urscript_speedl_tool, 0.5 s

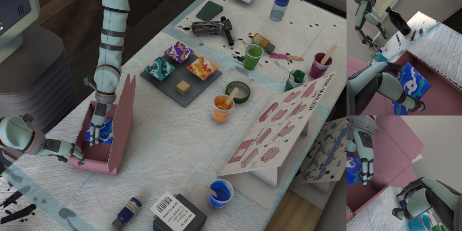R -247 926 475, 21 98 -1, 98 -21 -7, 34, tips 13 16 105, 18 62 105, 3 62 105. L -194 1010 632, 0 100 0, 21 0 98, 81, tips 19 5 104, 20 -107 94, 4 -91 106. Base. Camera 1089, 4 82 57, 100 -5 0

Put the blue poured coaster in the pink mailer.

speedl(in_tool([0.000, 0.000, 0.000, 0.00, 0.00, 0.00]), a=5) # right
rq_move(149) # right
set_thumb([0.000, 0.000, 0.000]) # right
set_index([0.000, 0.000, 0.000]) # right
set_middle([0.000, 0.000, 0.000]) # right
speedl(in_tool([0.000, -0.001, 0.108, 0.00, 0.00, 0.02]), a=5) # left
rq_move(12) # left
set_thumb([0.000, 0.000, 0.000]) # left
set_index([0.000, 0.000, 0.000]) # left
set_middle([0.000, 0.000, 0.000]) # left
set_base([0.000, 0.000, 0.000])
